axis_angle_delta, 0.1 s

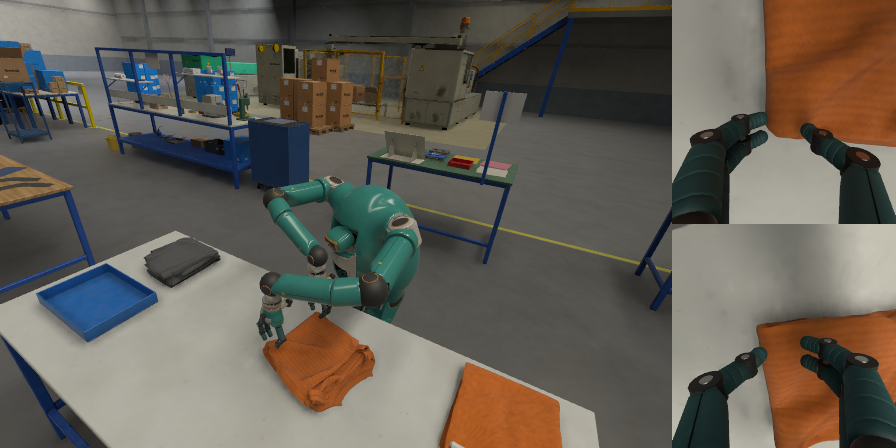R 317 125 74, -1 4 -100, -24 97 4, 36, tips 0 -27 146, 12 26 146, -12 26 146. L 522 174 78, 2 -5 -100, -24 97 -5, 35, tips 0 27 145, 12 -26 146, -12 -26 147. Base. Camera 804 921 909, -51 -74 -45, -84 55 5

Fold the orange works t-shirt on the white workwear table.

right position: 0.1 0.4 -1.4; rotation: -0.64 -0.28 0.72 0.7; gripper: 3.6; thumb: 0.0 -0.1 0.0; index: 0.0 0.0 0.0; middle: 0.0 0.0 0.0
left position: 0.0 -0.1 -1.9; rotation: 0.87 0.48 -0.05 0.8; gripper: 3.6; thumb: 0.0 0.0 0.0; index: 0.0 0.0 0.0; middle: 0.0 0.0 0.0
base: 0.0 0.0 0.0
